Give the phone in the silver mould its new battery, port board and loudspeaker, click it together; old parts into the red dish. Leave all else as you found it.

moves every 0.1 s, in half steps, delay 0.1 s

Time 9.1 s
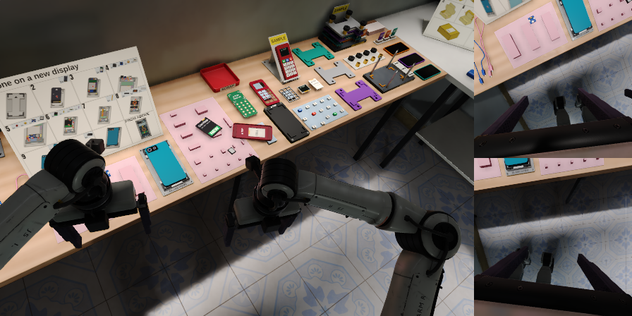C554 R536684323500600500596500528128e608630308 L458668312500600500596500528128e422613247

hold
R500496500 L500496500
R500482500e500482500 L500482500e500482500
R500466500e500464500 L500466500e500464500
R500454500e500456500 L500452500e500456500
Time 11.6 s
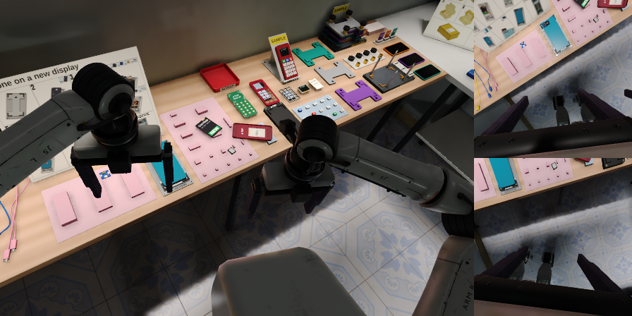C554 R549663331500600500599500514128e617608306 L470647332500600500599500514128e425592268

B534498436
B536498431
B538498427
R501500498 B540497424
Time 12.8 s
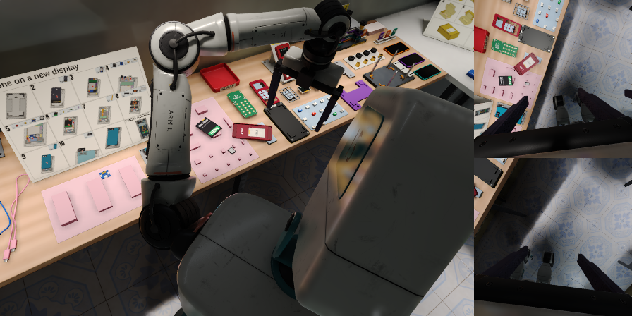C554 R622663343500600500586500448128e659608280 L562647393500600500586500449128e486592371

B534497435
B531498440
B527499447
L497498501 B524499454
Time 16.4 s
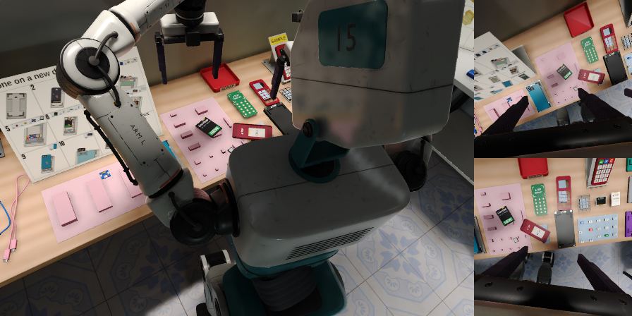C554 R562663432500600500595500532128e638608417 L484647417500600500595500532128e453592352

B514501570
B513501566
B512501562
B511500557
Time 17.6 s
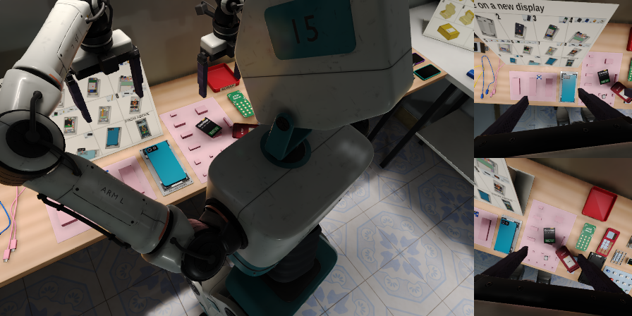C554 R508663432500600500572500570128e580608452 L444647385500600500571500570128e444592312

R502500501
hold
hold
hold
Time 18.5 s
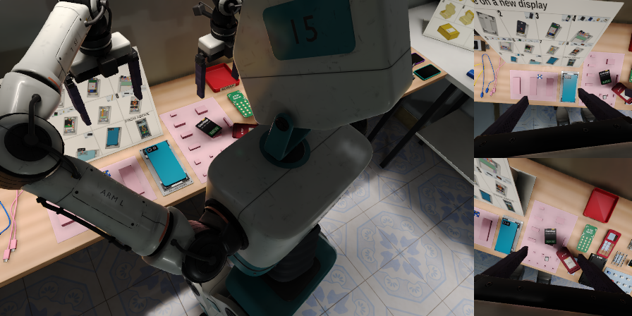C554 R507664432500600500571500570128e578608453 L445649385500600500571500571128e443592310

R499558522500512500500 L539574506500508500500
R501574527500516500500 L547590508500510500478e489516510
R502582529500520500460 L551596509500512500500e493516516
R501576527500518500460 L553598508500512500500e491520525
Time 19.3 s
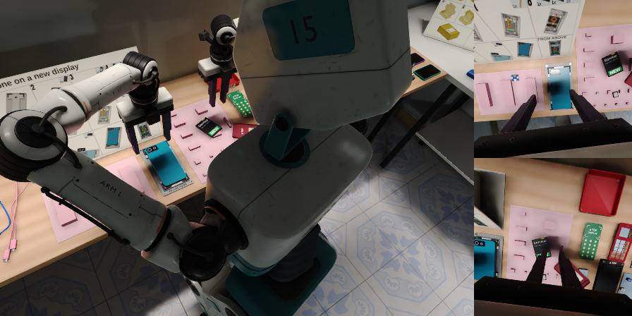C554 R508690441500600500584500554030e581620458 L464688388500600500581500559085e440600318

L533586506501508498500e498528539
L521564503501506498500
L508540501
L502518501
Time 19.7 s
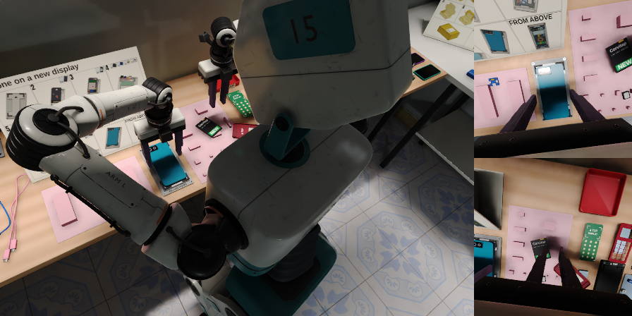C554 R508691442500600500584499554030e581621458 L470704389500600499584500554085e439606327

hold
hold
hold
L500496500
hold
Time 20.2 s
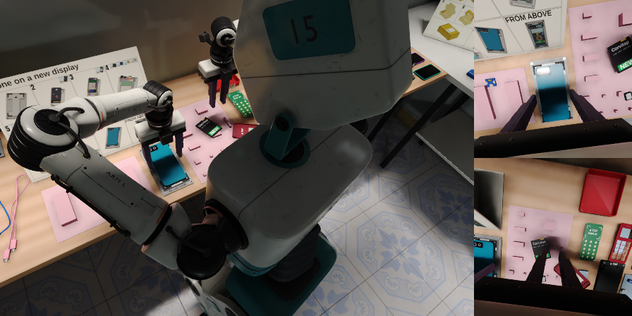C554 R508691441500600500584500554030e581621458 L470705389500600500584500554085e439607328

L500506500
L500518500
L500522500
L500518500
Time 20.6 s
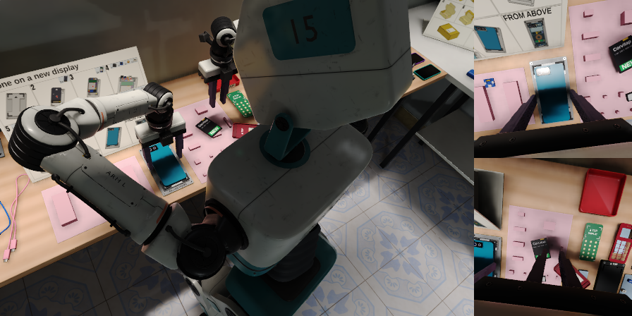C554 R508691442500600500584500554030e581621458 L470707389500600500584500554085e439608328

L499510502
L500506500
L500502500
hold
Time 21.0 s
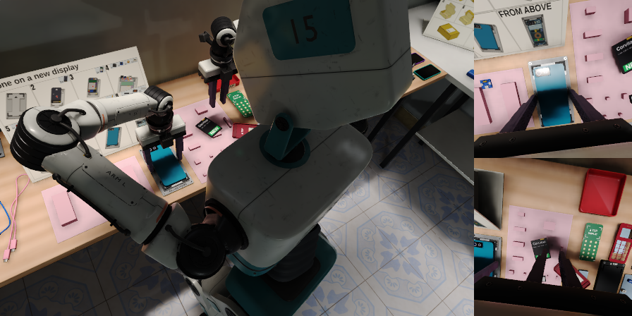C554 R508691442500600500584500554030e581621458 L470710389500600500584500554085e439609329

hold
L500500500500500500477
hold
hold
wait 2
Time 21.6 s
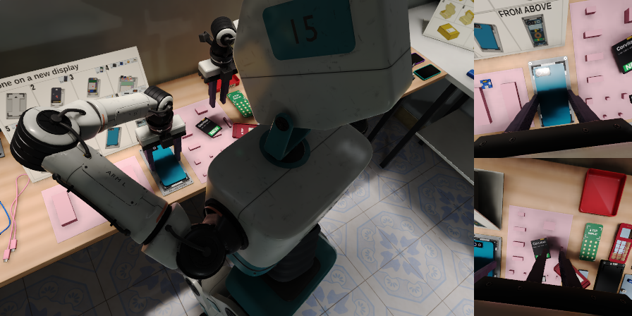C554 R508691441500600500584500554030e581621458 L470710389500600500584500554073e439609329

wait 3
L500496500
L500492500
L500488500
L500488500
L500486500
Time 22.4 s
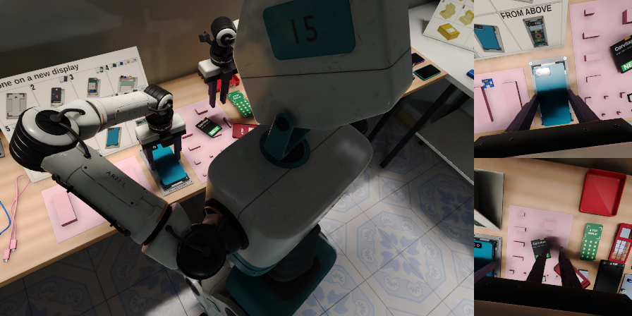C554 R508691441500600500584500554030e581621458 L470708389500600500584500554073e439609329

L500486500
L500486500
L500484500
L500482500
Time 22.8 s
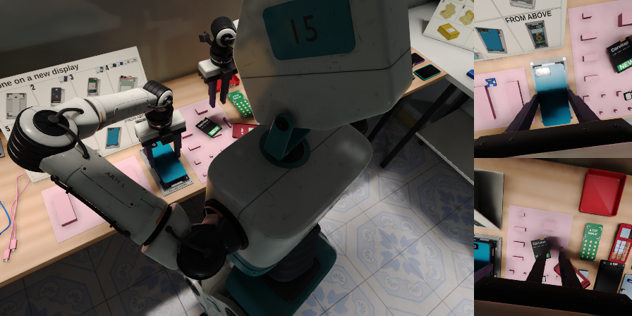C554 R508691441500600500584500554030e581621458 L470705389500600500584500554073e439607328

L498480499
L495478498
L490476493e503484484
L483480488
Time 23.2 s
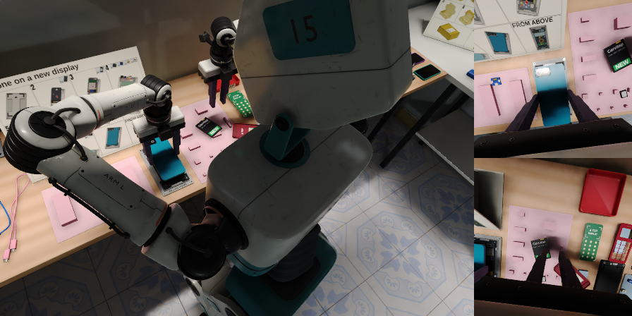C554 R508691442500600500584500554030e581621458 L470700388500600500584500554073e439606326

L478486486
L485492489
hold
L500500500
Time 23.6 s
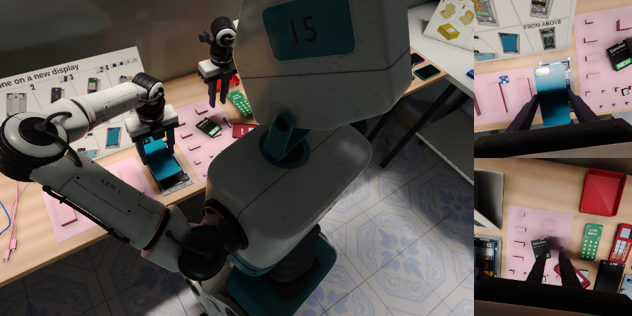C554 R508691441500600500584500555030e581621458 L466697386501600500584500554073e438604321

hold
R499500497499500502470 L498500499
R498502490 L490502493
R495504482496500505500 L477502483
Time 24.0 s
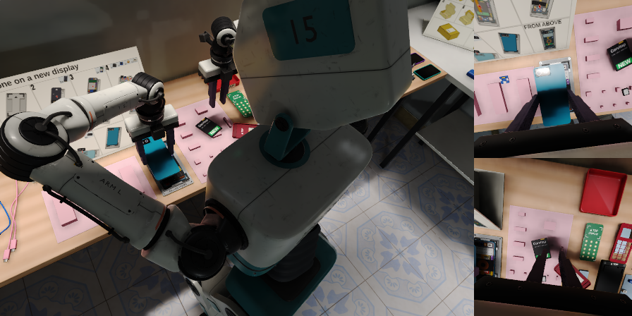C554 R507691441499600500584500554030e581621458 L466697386500600500584500554073e438604321

R489504471490500513500 L456504470
R486506461486500522500 L438506457
R484506456481500529500 L424508449e479514429
R483506453479500532500 L416508443e483514425
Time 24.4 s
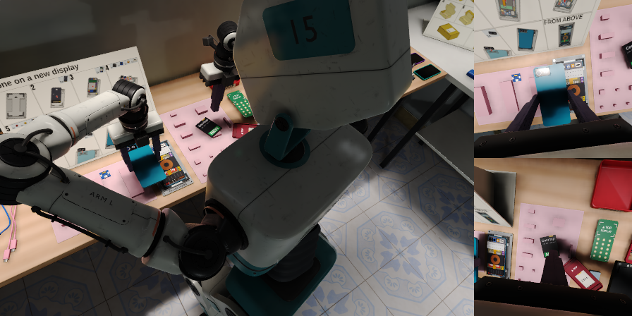C554 R505692434487599492583515554000e585623459 L455699378501600500584499554073e434607312

R484506452479500532500 L414508443e479532423
R482506451477500532500 L413510440e480544421
R480506450477500532500 L412510442e484550427
R482506451479500532500 L412508442e490548428
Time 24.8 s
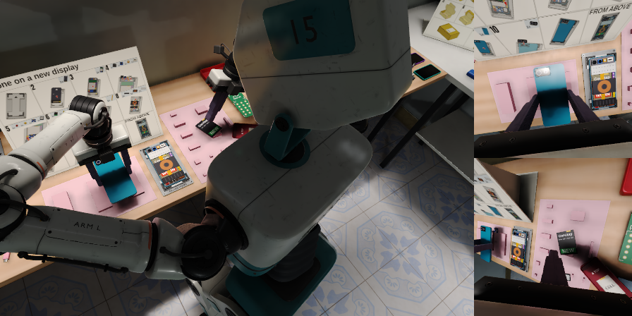C554 R501694424464591477576543549000e596630460 L436701366501600500584499554073e430613295

R484506452479500532500 L413508440e498536440
R484508452477500532500 L415510441e503526449
R482508453479500532500 L417516444e503532453
R482506453479500532500 L424524449e502536461
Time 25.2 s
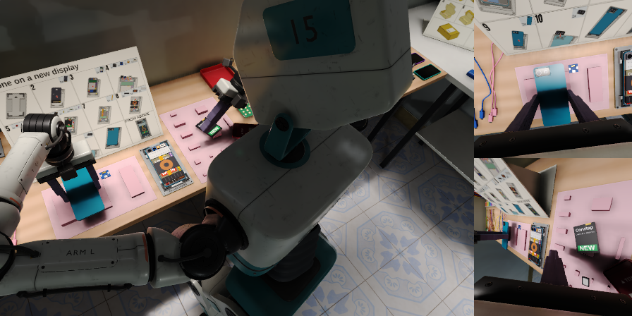C554 R497695413444575464563567540000e606638459 L417703353501600500584499554073e429622281

R483506455481498529500 L444532462
R485506460482498525500 L468534479
R488506467488500517500 L486528492
R492504473 L496518498
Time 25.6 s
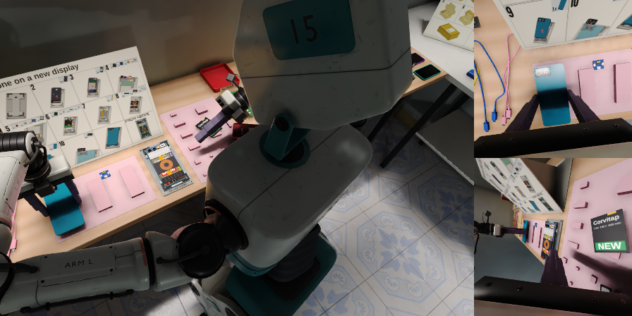C554 R494697404431556455547583531000e611645457 L407709346501600500584500554073e429628276

R496500483499500502500 L500510500
hold
L499500502
hold
hold
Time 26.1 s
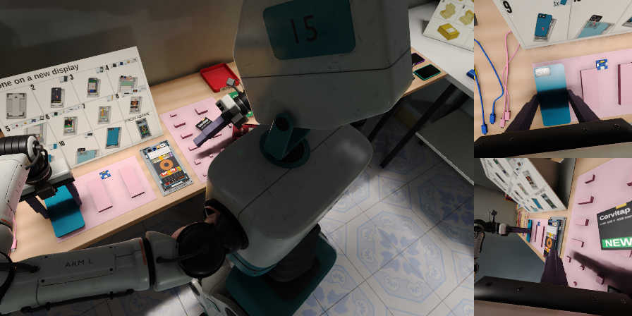C554 R493697401430554454546584530000e610646458 L406711346500600500584500554073e429629276

hold
L500500500502500501510
L500500500500500500507
hold
hold
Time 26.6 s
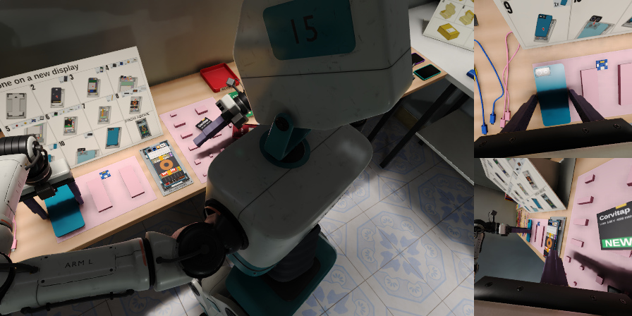C554 R493697401430555454546584530000e610646458 L406711346500600500584500554083e429629276

hold
hold
R495502498
R486506492e482496507 L500496500
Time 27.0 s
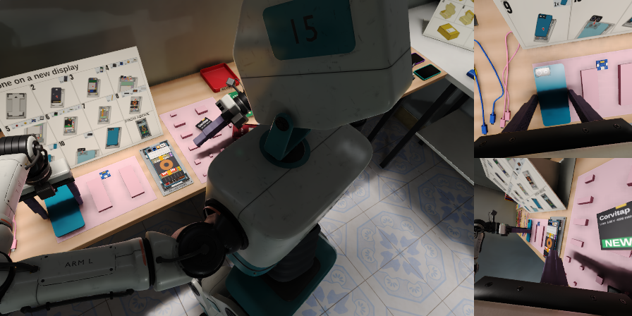C554 R493697401430555454546584530000e610646458 L406711346500600500584500554080e429629276

R473512482e458500510 L500490500
R456516472e435506513 L500484500
R442522464 L509480508
R433528458 L523480521
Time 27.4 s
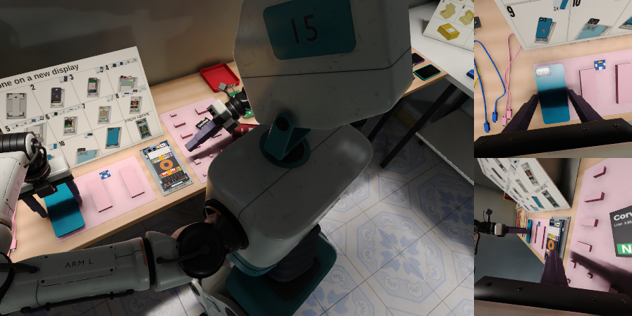C554 R485700396430555454546584530000e601647460 L407709346500600500584500554080e429628276

R439526460 L542484543
R454522471 L559490561
R472520485 L570496570e492480558
R489520495 L575500572e494476567
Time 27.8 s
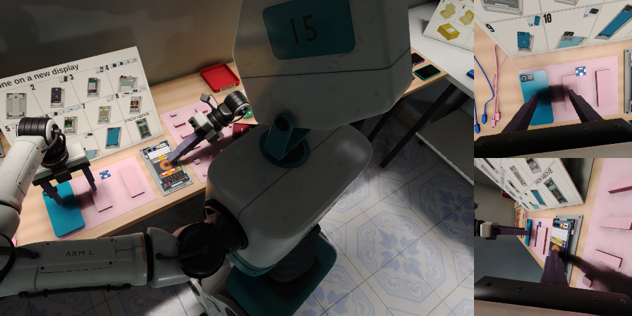C554 R474705388430555454546584530000e583654460 L417706356500600500584500554080e428626282

R498524499 L575500572
R500528500 L574500574
R500534500 L573502573
L572502575
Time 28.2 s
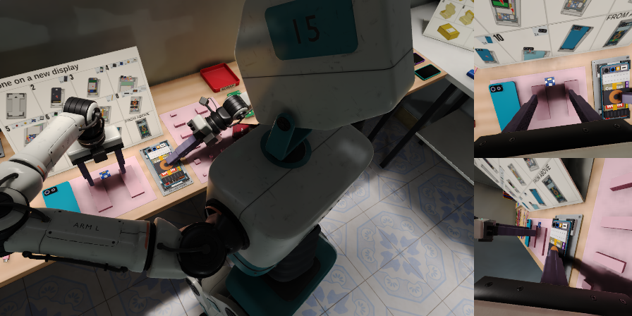C554 R473707388428552454543585529000e582657459 L434706372500600499584501554080e427622298

L573502573e514488583
L573500572e519486581
L576500566e523490578
R500534500 L576502560
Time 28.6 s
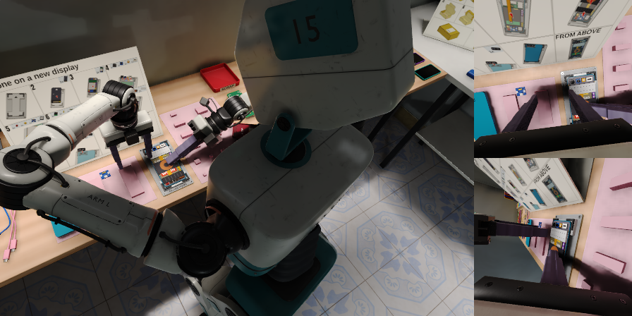C554 R473707388428552454543586529000e583657459 L450706388500600499584501554080e430619316

L568506549
L549510537
L529514524
L509516508
